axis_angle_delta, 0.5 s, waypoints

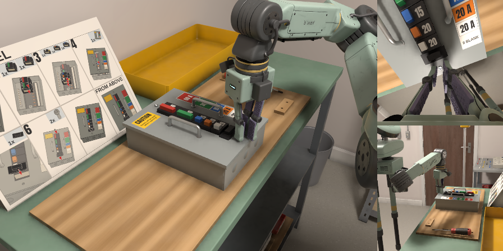R 513 5 107, 0 0 -100, -45 -89 0, 12. Base. Camera 300 608 548, 42 -71 -56, -86 -50 0

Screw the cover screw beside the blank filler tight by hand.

position: -0.1 -0.3 0.0; rotation: 0.00 0.00 1.00 28.6
base: 0.0 0.0 0.0
